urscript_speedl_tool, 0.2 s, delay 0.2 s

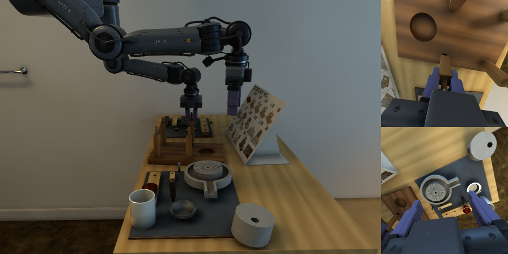R 131 214 824, 0 100 0, -24 0 -97, 94. L 3 388 1224, 0 100 1, -100 0 9, 23. Base. Camera 528, 0 32 95, 100 1 0

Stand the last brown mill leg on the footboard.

speedl(in_tool([0.000, 0.000, 0.000, 0.00, 0.00, 0.00]), a=5) # right
rq_move(0) # right
speedl(in_tool([0.002, 0.000, 0.006, 0.00, 0.00, 0.00]), a=5) # left
rq_move(254) # left
set_base([0.000, 0.000, 0.00])
